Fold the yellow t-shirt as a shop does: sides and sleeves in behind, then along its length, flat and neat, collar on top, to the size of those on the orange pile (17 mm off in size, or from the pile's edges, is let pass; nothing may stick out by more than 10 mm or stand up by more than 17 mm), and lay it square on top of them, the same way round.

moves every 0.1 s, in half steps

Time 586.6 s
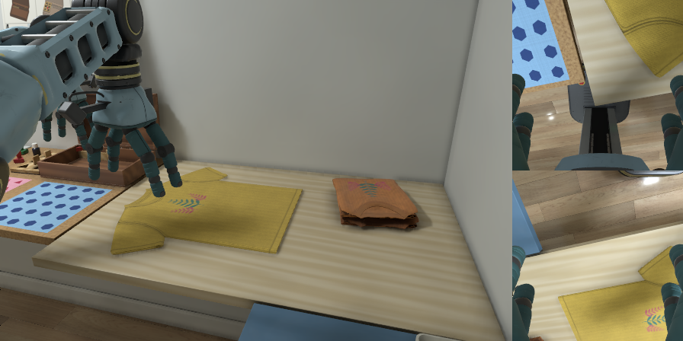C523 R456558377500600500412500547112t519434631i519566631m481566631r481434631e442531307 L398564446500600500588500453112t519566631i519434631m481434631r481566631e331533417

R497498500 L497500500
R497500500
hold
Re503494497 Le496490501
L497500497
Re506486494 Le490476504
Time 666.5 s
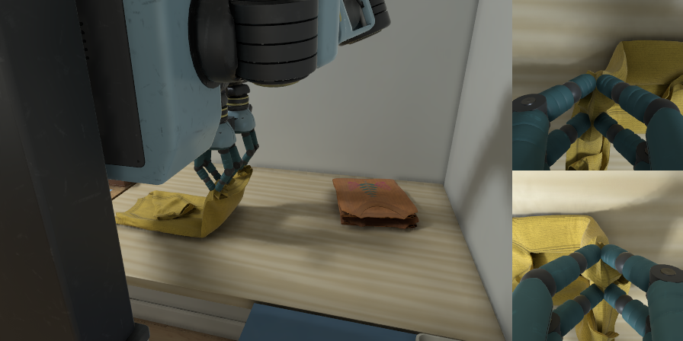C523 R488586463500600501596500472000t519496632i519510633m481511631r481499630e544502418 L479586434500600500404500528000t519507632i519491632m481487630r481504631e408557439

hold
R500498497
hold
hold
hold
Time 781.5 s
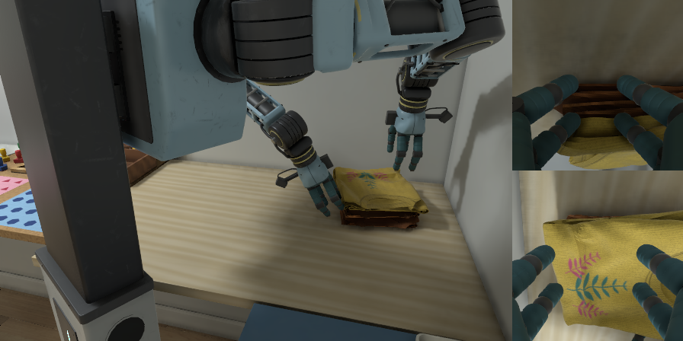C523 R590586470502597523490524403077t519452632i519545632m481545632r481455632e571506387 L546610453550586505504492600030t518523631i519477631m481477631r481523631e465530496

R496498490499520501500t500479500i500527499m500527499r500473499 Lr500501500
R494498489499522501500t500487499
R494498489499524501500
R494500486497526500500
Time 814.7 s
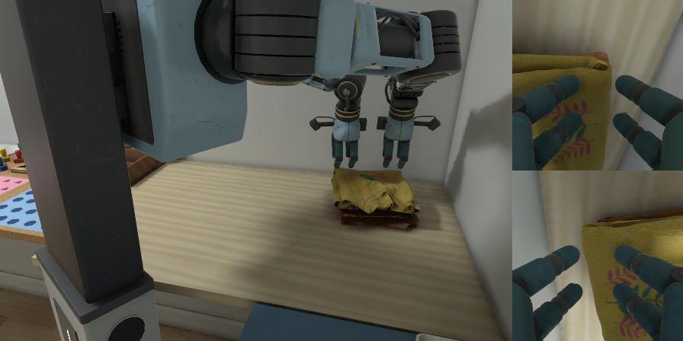C523 R590593484505596529479530407027t518478631i519521631m481522631r481479631e565516397 L558593486504595530503470595027t518522631i519478631m481478631r481522631e482518482

R500508517504478499500 L506504514503498503500
R497506517504480499500 L506504514503498503500
R498506513503482497500 L504506513503500503500
R497504514503484497500 L506506511503500503500
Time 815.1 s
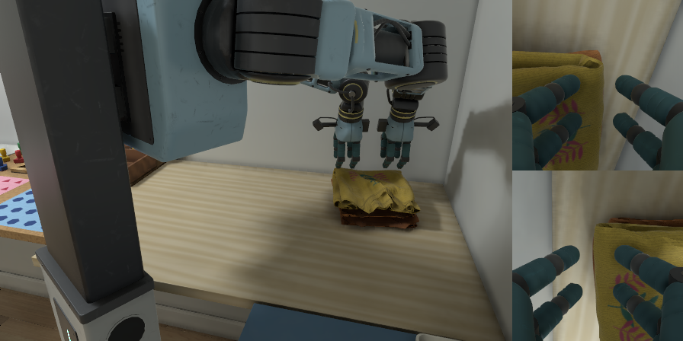C523 R591594487502595531491532406027t518478631i519521631m481522631r481479631e563519400 L559594488502595531503469595027t518522631i519478631m481478631r481522631e484520478

R498504513503486497500 L503504511503500503500
R497502508503490500500 L501502507
R497500503
hold
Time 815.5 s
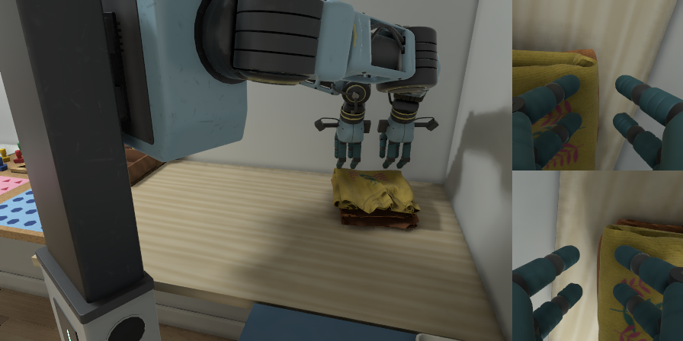C523 R591595489501595533497533406027t518478631i519521631m481522631r481479631e560521403 L560595490501595532504468595027t518522631i519478631m481478631r481522631e486521475

hold
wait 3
R496496496
hold
hold
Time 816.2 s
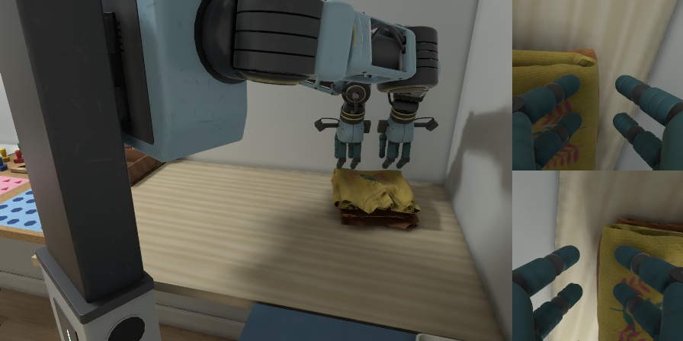C523 R591595489501594533496533406027t518478631i519521631m481522631r481479631e561521402 L560595490501595532504468595027t518522631i519478631m481478631r481522631e486521475

hold
R497502494499500499500 L497502500
R499508493 L500508500
R499514493497500500500 L500514500497500500500
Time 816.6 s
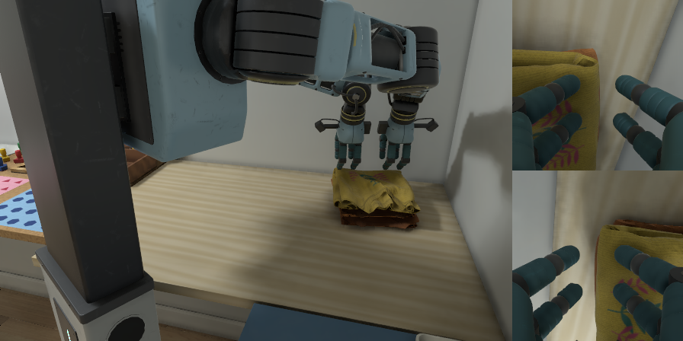C523 R591596488501595532497532405027t518478631i519521631m481522631r481479631e561521402 L560596490501595532504468595027t518522631i519478631m481478631r481522631e486521475

R499518496497500500500 L499518499
R497520497497500500500 L497520500497500500500
R497520497 L496522499497500500500
R494518497497500500500 L494518500
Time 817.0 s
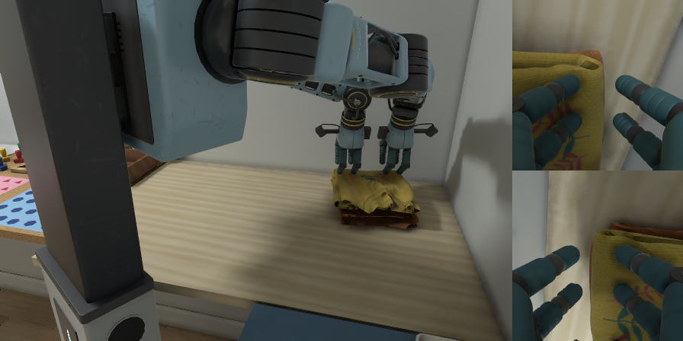C523 R591599488501595531497531405027t518478631i519521631m481522631r481479631e558523405 L561600490501595530504470595027t518522631i519478631m481478631r481522631e487524472

R496514496 L496514499497500500500
R496510499 L496510499
R497506497499500499500 L496508499499500499500
hold
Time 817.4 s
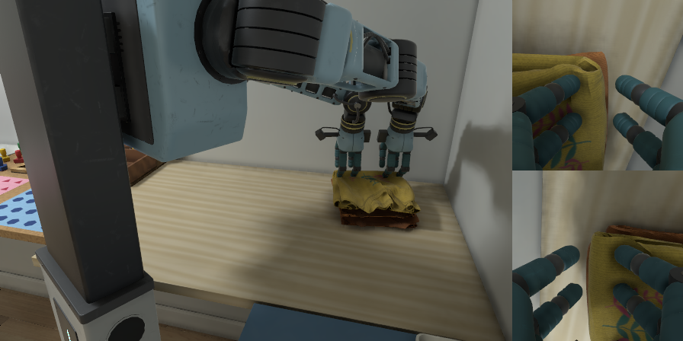C523 R591602488501596530497530405027t518478631i519521631m481522631r481479631e555526407 L561602489501596529504471596027t518522631i519478631m481478631r481522631e487525470

hold
R496498496
hold
hold
Lm500499500
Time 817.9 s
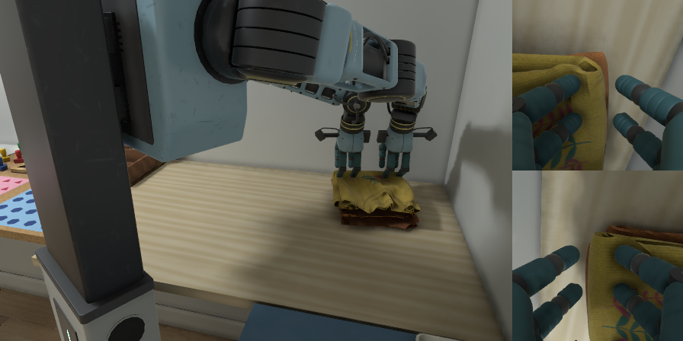C523 R591602488501596529497529404027t518478631i519521631m481521631r481479631e555526407 L561602489501596529503471596027t518522631i519478631m481478631r481522631e487526470

hold
L494498500
L493498499i500499501
hold
hold
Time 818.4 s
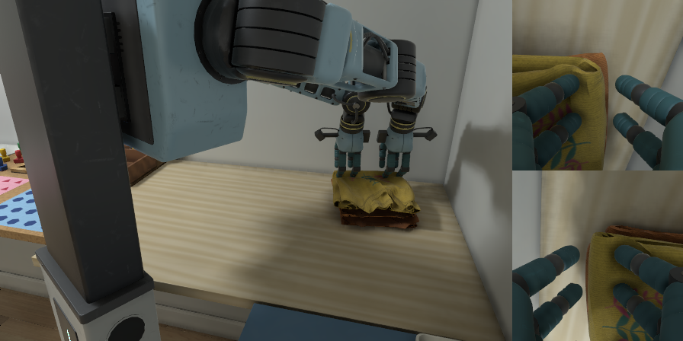C523 R591602488501596529497529404027t518478631i519521631m481521631r481479631e555526407 L561602489501596529503471596028t518522631i519478632m481478631r481522631e487525471

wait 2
R496498496t500505500i500496500m500496500r500505500 L494500500t500495500i500506499m500504500r500495500
R496500496
Rt500505500i500496500m500496500 L494502500t500495500i500506500m500504500
R494502497t500505500i500496500m500496500r500505500 Lt500495500i500505500m500504500r500495500
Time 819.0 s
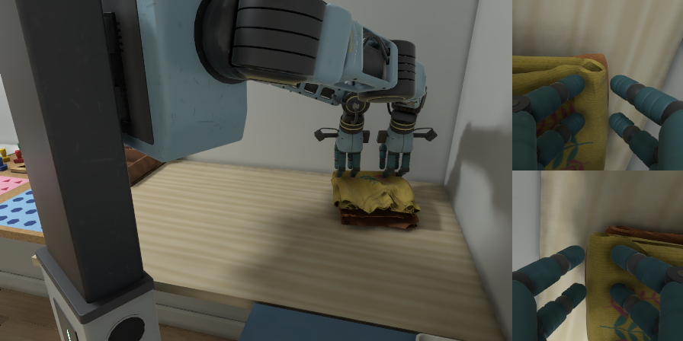C523 R591602488501596529497529404019t518483631i519518631m481518631r481483631e555526408 L560602490501596529503471596018t518517631i519483631m481481631r481518631e486525471

Rt500505500i500496500m500496500r500504500 L496502499t500495500i500505500m500504500r500495500
R494502497t500505500i500496500m500496500r500504500 L496502499t500495500i500505500m500504500
Rt500505500i500496500m500496500r500505500 L496502499t500495500i500505500m500504500r500495500
Rt500505500i500496500m500496500 Lt500495500i500505500m500504500r500495500
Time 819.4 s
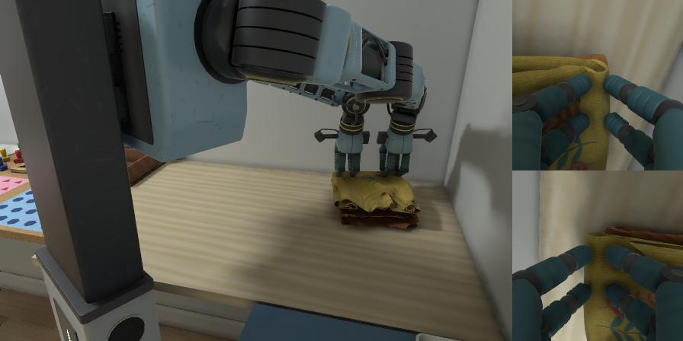C523 R591603488501596529497529404010t518488631i519514631m481514631r481487631e554526408 L560603489501596529503471596008t518512631i519487631m481485631r481513631e487526471

R496500496t500505500i500496500m500496500r500505500 L496502499t500495500i500505500m500504500
Rt500505500i500496500m500496500r500505500 Lt500495500i500506500m500504500r500495500
Rt500506500i500496500m500495500r500505500 Lt500494499i500506499m500504500r500495500
Rt500506500i500496500m500495500r500505500 L496500501t500493499i500508499m500504500r500495500
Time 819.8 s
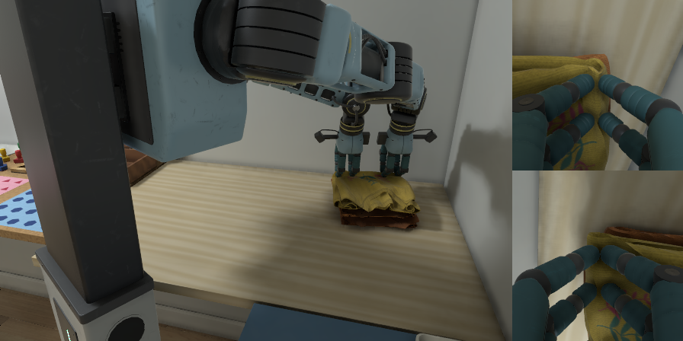C523 R591603488501596529497529405000t518495632i519510631m481510631r481492631e554527408 L560603489501596529503471596002t518508632i519490633m481490631r481508631e487526470

Ri500501500m500495500r500506500 Lt500498499i500503498m500499500r500495500
Rt500504499m500495500r500506500 Lr500494500
Rm500494500r500506499 Li500504498r500493499
Rm500493499 Lt500485493i500522490m500518492r500483490
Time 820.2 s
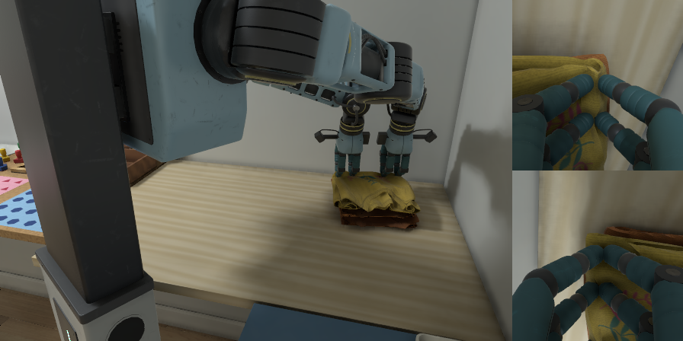C523 R591603488501596529497529405000t518498632i519512631m481508633r481494633e554527408 L561603490501596529503471596002t518507632i519489632m481488631r481505632e487526470

Rt500507497i500491497m500489495r500512495 Lt500475486i500536477m500534480r500469477
Rt500518489i500474486m500473483r500529482 Lt500468477i500545463m500543466r500461463
Rt500526481i500462473m500461469r500541467 Lt500468478
Rt500528478i500459467m500458463r500544460 Lr500460464
Ri500459467m500459463r500543461
L494498500
R496494499 L494494500
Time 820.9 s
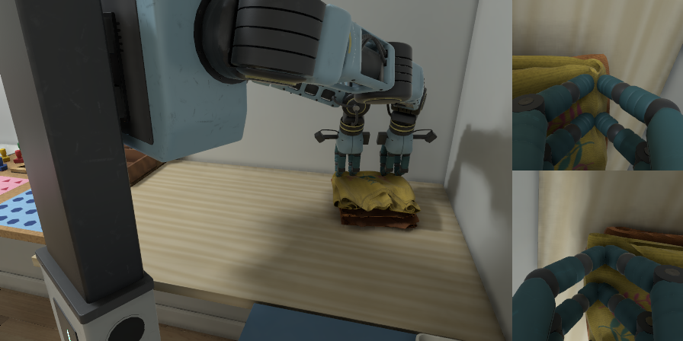C523 R591603488501596529497529404000t518501630i519510631m481505632r481496632e554527408 L561603490501596529503471596000t518506632i519490632m481490631r481504632e487526470

R494490497 L496492499
R496484496 L496486496
R497480491 L496482493
R497476489 L494476491
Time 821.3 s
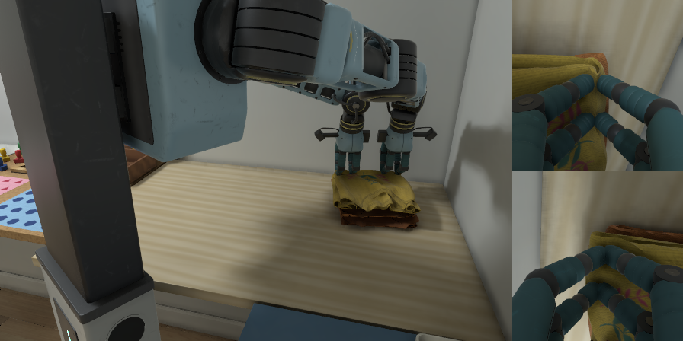C523 R591602488501596529497529404000t518501630i519510631m481505632r481496632e556525407 L560602489501596529503471596000t518506632i519490632m481490631r481504632e486525472

R494472486 L494472489
R495466480 L494468486
R495466477 L496466482
R495474480 L496476484
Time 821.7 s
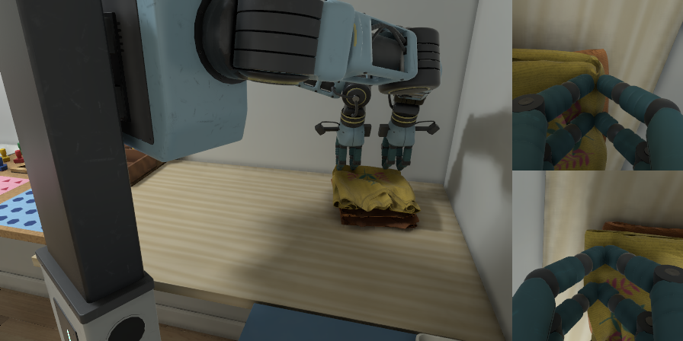C523 R591596485501596530497530405000t518501630i519510631m481505632r481496632e562521401 L560596487501596529503471596000t518506632i519490632m481490631r481504632e486522475

hold
Rt500498499i500495498m500495497r500505496
Rt500498499
Rt500505496i500485493m500484491r500515490
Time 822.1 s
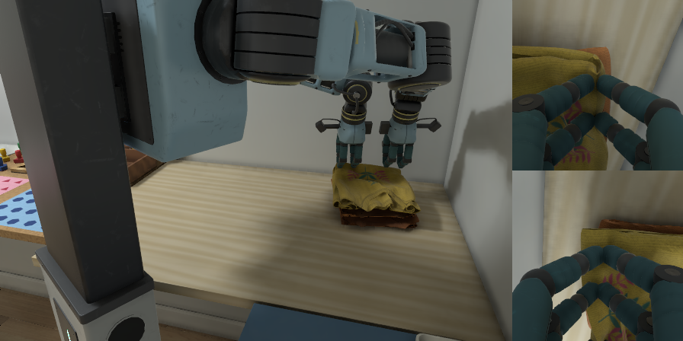C523 R591595484501596530497530405000t518498630i519510631m481506632r481494632e564519399 L560595486501596529503471596000t518506632i519490632m481490631r481504632e486521475

Rt500519487i500468479m500467476r500533475
Rt500513492i500477487m500475484r500525484
Rt500506497i500488494m500485492r500515492
Rt500499500i500498498m500496497r500504497
Rt500499500i500499499m500497498r500503498
Rt500499500i500499499m500497498
Rr500504498
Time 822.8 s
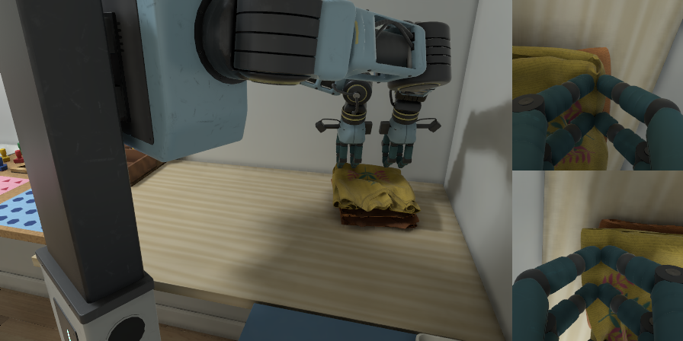C523 R591595484501596529497529405000t518496630i519509630m481506631r481494631e564519399 L560595486501596529503471596000t518506632i519490632m481490631r481504632e486521475

hold
Rt500508496i500488494m500486492r500514492
Rt500518488i500472482m500472479r500529479
Rt500521486i500469478m500468475r500532474
Rt500514492i500478486m500477484r500524483
R497504500t500507496i500487492m500486491r500515490 L496502501
R497510503t500500499i500496498m500495497r500505497 L496506504
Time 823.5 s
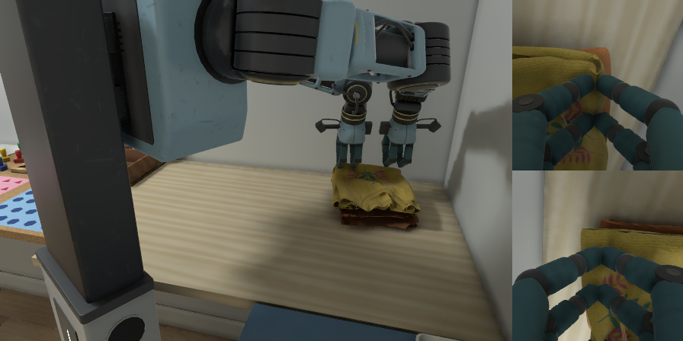C523 R591595484501596529497529404000t518497628i519508629m481505629r481495629e564520399 L560595486501596529503471596000t518506632i519490632m481490631r481504632e486521475

R497516508t500496501i500502500m500501499r500500499 L496514510
R497520511i500502501m500501500r500500499 L496518513
R497522511t500495503i500505503m500506502r500494502 L496520513
R496522510t500488502i500510502m500515502r500485502 L496518510t500469478m500541467
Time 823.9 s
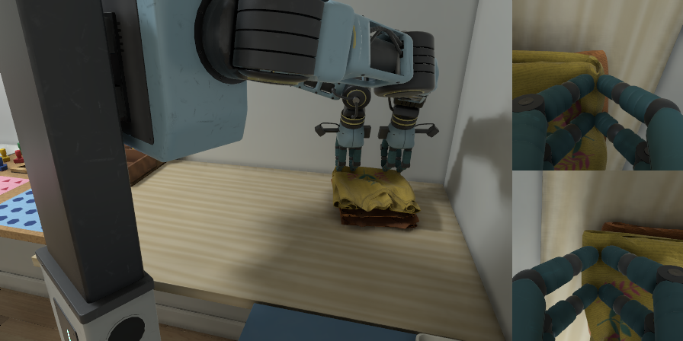C523 R591599487501596529497529404004t518492631i519512630m481510630r481491630e560523403 L560599488501596529503471596000t518506632i519490632m481490631r481504632e486523474

R496514507t500480501i500516501m500520501r500479501 L496514507t500477485i500536474m500533477r500469475
R497510503t500485500i500512500r500484500 L496508504t500497495i500512492m500511493r500493492
R497502500i500507500m500508500r500492500 Lt500514499i500491498m500490499r500515499
R496498499t500498500i500502500m500502500r500498500 L496498501t500516500i500485500m500485501r500518500
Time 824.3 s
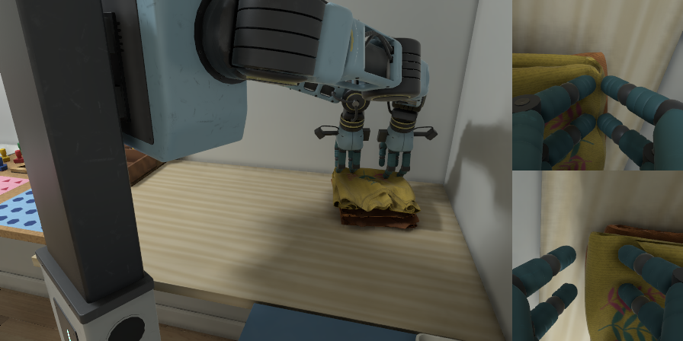C523 R591601488501596529497529404033t518475631i519524631m481526631r481474631e556525406 L560600489501596529503471596003t518510630i519491630m481491629r481507630e486524472

Rm500499500r500501500 Lt500517501i500483501m500483502r500519501
R496498496t500501500 L496494499t500507501i500491501m500491501r500510501
Rm500498500r500502500 Lt500501500i500497500m500497500r500503500
Rt500501500i500499500 L496496499
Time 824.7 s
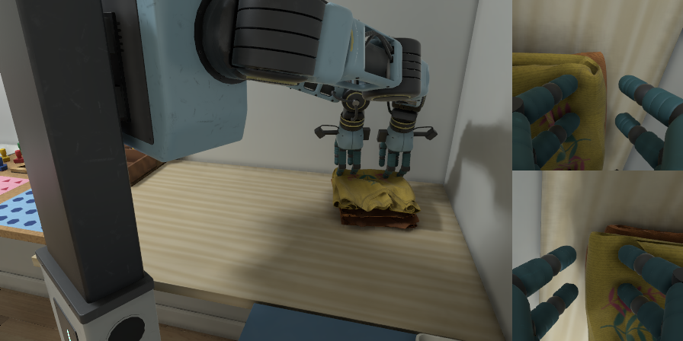C523 R591601488501596529497529404032t518476631i519524631m481525631r481475631e556525406 L560600489501596529503471596031t518524631i519477631m481477631r481524631e486524473

hold
Rr500501500
R496500496m500499500 L496500499
Rt500501500r500501500 L496502499
R494504497m500499500 L496506499
R494506497 L496508499
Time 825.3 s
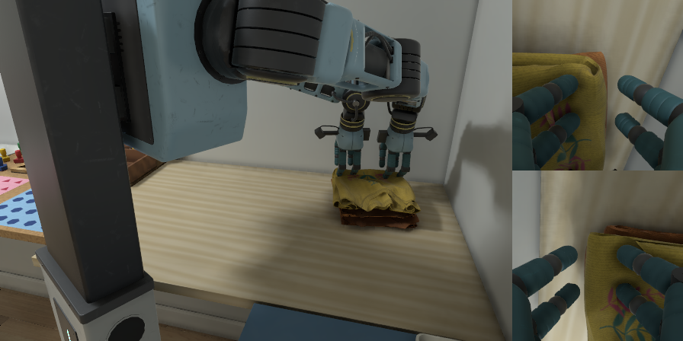C523 R591602488501596529497529404031t518477631i519523631m481524631r481476631e556525406 L560600489501596529503471596031t518524631i519477631m481477631r481524631e486524472

R494510497 L496510499
R497508497 L496510499
R496508496 L496508499
R496508496 L494506500
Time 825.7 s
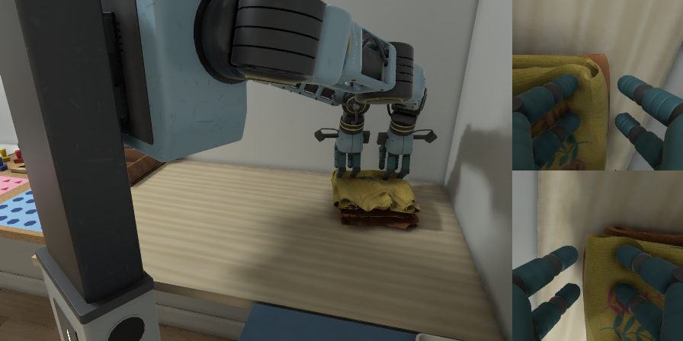C523 R591603488501596529497529404030t518477631i519523631m481523631r481476631e554527408 L560602489501596529503471596031t518524631i519477631m481477631r481524631e487526471

Rm500499501
Ri500501501 Lm500500501
R496504499i500502501 L497502500i500500501
Rm500501501 Lm500499501
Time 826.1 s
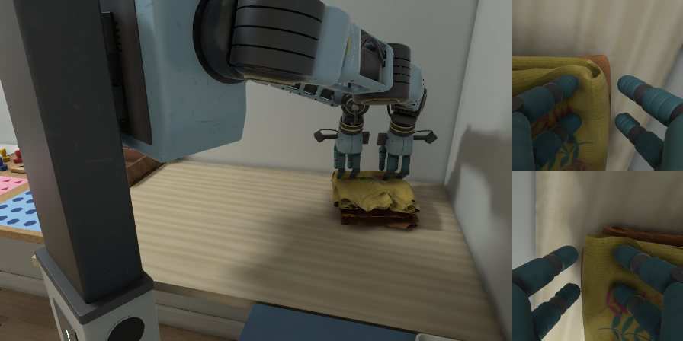C523 R591603487501596529497529404028t518477631i519521631m481522631r481476631e553527408 L560603489501596529503471596030t518524631i519477631m481478631r481524631e487526471

Ri500503501
Rm500502501 Lm500498501
Ri500504501
Lm500497501
Li500498500
Ri500504501m500503501
Ri500505501 Lm500497501
hold
Lm500496500
hold
Ri500505502m500503502
Lm500496501
hold
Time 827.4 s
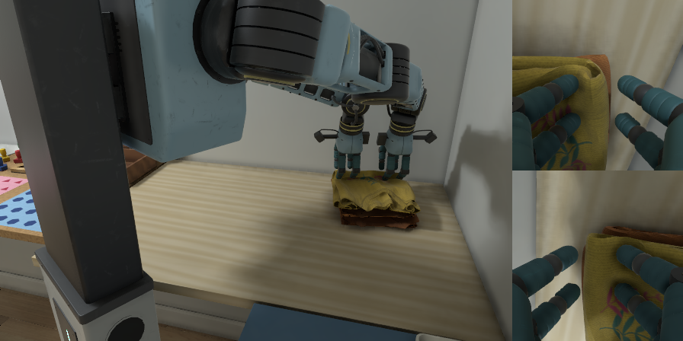C523 R591603487501596529497529404030t518477631i519523632m481523632r481476631e553527409 L560603489501596529503471596030t518524631i519477631m481477631r481524631e487526470

hold
Rm500503501
hold
hold
Ri500505500
Rm500503500
Li500498501m500497502
hold
hold
Ri500504501 Lm500496501
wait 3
R497502497 L497500500t500496500i500505500m500505500r500495500
R497500497 Li500506500m500506500
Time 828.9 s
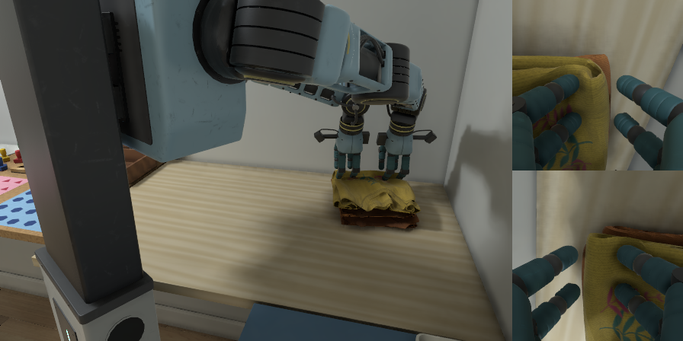C523 R591603488501596529497529404030t518477631i519523631m481523631r481476631e553527409 L560603489501596529503471596027t518521631i519479631m481479631r481521631e487526471

Lt500496500i500506499m500506499
R497498497 Lt500496500i500506499m500506499r500496500
Rm500503501 L496502501t500496500i500506500m500506500r500496500
Ri500503501 Lt500496500r500496500
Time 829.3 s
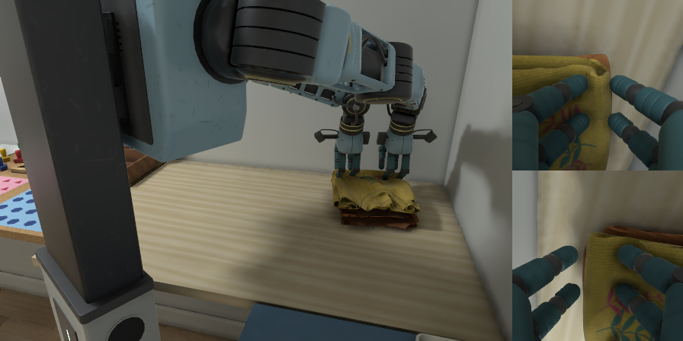C523 R591603488501596529497529404031t518477631i519524631m481524631r481476631e554527408 L560603489501596529503471596015t518517631i519485631m481486631r481517631e487526470

Lt500496500i500505500m500504500r500496500
Rm500502501 L496502499t500496500i500505500m500505500r500496500
Ri500502501 Lt500496500i500506500m500505500r500496500
L494502500t500495500i500506500m500505500r500496500
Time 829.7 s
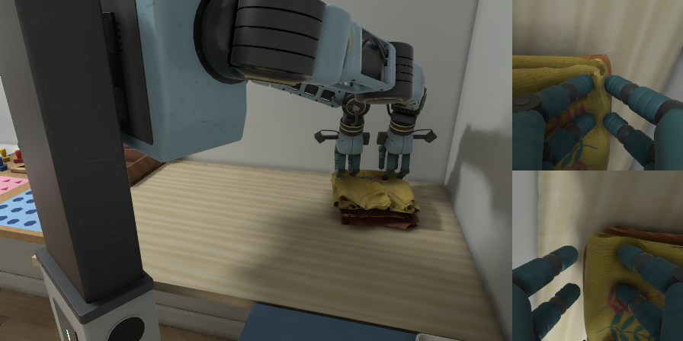C523 R591603488501596529497529404031t518477631i519524631m481524631r481476631e554527408 L560603489501596529503471596007t518512631i519490632m481491631r481512631e487526470

L496502501t500495500i500506500m500505500r500496500
Lt500495500i500507499m500505500r500495500
Ri500502501 Lt500494500i500506499m500505500r500495500
Rm500501501 Lt500498499i500503498m500506499r500494499
Lm500507499r500493499
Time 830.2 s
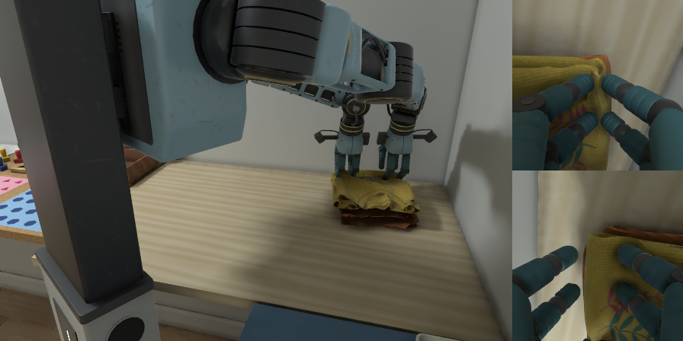C523 R591603488501596529497529404031t518477631i519524632m481523632r481476631e554527408 L560603489501596529503471596005t518510632i519490633m481493633r481511632e487526470

Ri500502500 Lt500496498i500505498m500504498r500496499
L496498499t500485494i500522490m500520489r500480490
R497500497i500502500m500502500 L496496499t500474486i500536476m500535474r500465476
L496490499t500468478i500545462m500543461r500457463
L496484499i500544463r500457464
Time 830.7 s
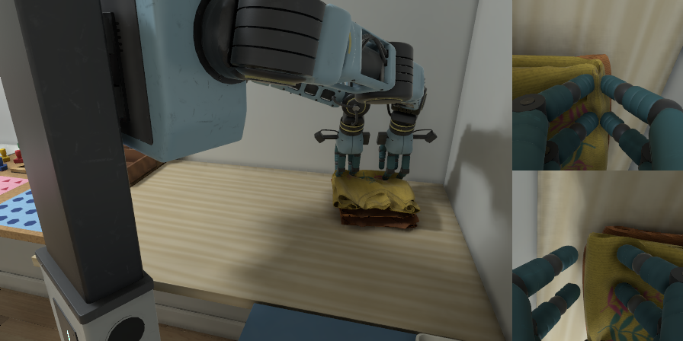C523 R591603488501596529497529404030t518477631i519523632m481523632r481476631e554527408 L560603489501596529503471596001t518508631i519491632m481494632r481510632e487526470

Rm500501500 L494478497t501469479
Ri500501500 L496474496
L496472493
L496472493
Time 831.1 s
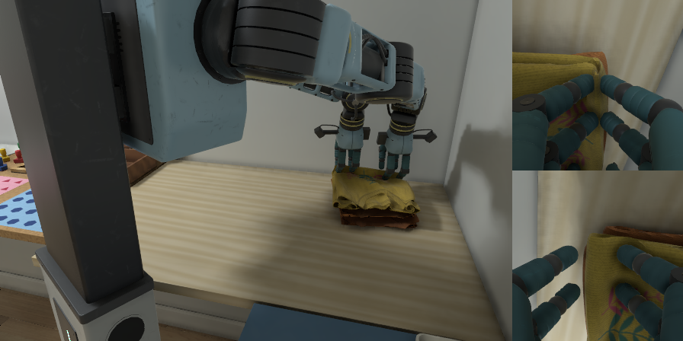C523 R591603488501596529497529404030t518477631i519523631m481523631r481476631e554527408 L560599489501596529503471596001t518508631i519491632m481494632r481510632e486523473

Ri500501500m500501500 L497476494
L496482496
L497488497
Ri500501500
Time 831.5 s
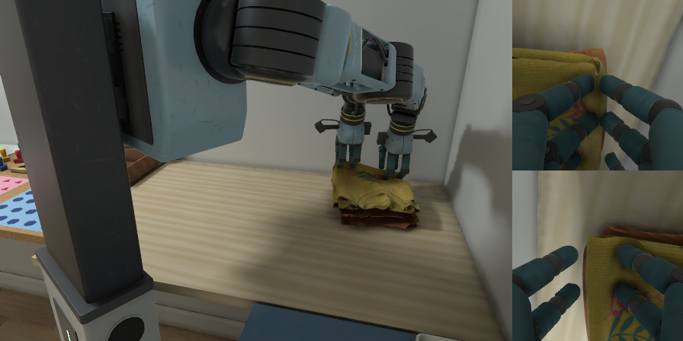C523 R591603488501596529497529404030t518477631i519523631m481523631r481476631e554527408 L560596488501596529503471596001t518508631i519491632m481494632r481510632e486521475

hold
hold
hold
L496494499
L496488499
